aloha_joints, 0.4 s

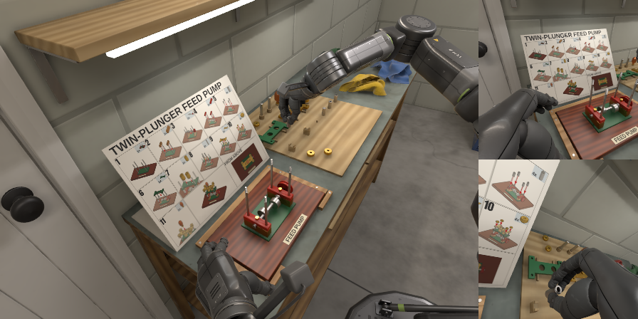R joints 124 59 -108 113 63 -97 99, 514 -347 146, 5 -6 -100, 66 -75 7, 5, tips 15 36 123, 24 54 125, 7 57 125, -10 43 56, -22 42 51. L joints 83 60 -66 106 105 -46 21, 519 138 152, -13 -60 -79, -89 43 -18, 96, tips 15 12 123, 21 -106 124, 4 -106 125, -13 -107 122, -28 -104 102. Torso joints 189. Base. Camera 426 362 610, 26 -71 -65, -96 -28 -8
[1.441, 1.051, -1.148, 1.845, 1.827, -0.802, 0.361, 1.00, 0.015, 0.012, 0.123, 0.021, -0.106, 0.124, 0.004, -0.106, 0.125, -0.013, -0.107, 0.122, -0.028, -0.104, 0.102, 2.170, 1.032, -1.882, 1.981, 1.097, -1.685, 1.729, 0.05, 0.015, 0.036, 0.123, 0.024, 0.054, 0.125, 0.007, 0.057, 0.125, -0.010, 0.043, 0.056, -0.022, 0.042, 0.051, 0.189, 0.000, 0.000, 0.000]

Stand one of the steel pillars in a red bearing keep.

[1.435, 1.052, -1.150, 1.844, 1.827, -0.798, 0.357, 1.00, 0.015, 0.012, 0.123, 0.021, -0.106, 0.124, 0.004, -0.106, 0.125, -0.013, -0.107, 0.122, -0.028, -0.104, 0.102, 2.140, 0.721, -1.801, 1.856, 1.204, -1.777, 1.881, 0.00, 0.016, 0.045, 0.120, 0.022, 0.049, 0.123, 0.006, 0.053, 0.122, -0.010, 0.043, 0.056, -0.022, 0.042, 0.051, 0.191, 0.000, 0.000, 0.000]
